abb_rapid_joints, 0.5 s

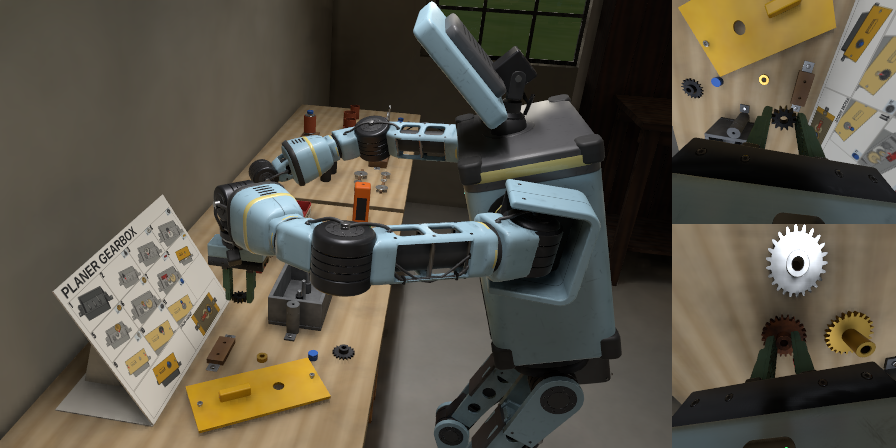R joints 104 20 -111 49 -78 71 -62, 633 -228 26, 1 0 -100, -100 1 -1, 21. L joints 111 33 -97 81 94 -86 136, 562 207 146, 0 1 -100, 100 -2 0, 33. Torso joints 475. Base. Camera 231 1200 815, 13 -89 -44, -99 -16 4
T_ROB_R: MoveAbsJ [103.7,19.6,-110.7,48.8,-78.1,71.4,-61.8], vmax, fine, tool0;
T_ROB_R: g_MoveTo 21.2;
T_ROB_L: MoveAbsJ [111.3,33.3,-96.8,80.6,93.9,-86.2,136.1], vmax, fine, tool0;
T_ROB_L: g_MoveTo 32.9;
Set_torso [475.0];
Set_base [0.0,0.0,0.0];

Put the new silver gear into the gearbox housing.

T_ROB_R: MoveAbsJ [104.3,20.0,-110.6,49.6,-78.1,71.8,-61.5], vmax, fine, tool0;
T_ROB_R: g_MoveTo 35.2;
T_ROB_L: MoveAbsJ [111.4,33.3,-96.8,80.7,93.9,-86.3,136.1], vmax, fine, tool0;
T_ROB_L: g_MoveTo 0.0;
Set_base [-0.2,0.0,0.0];
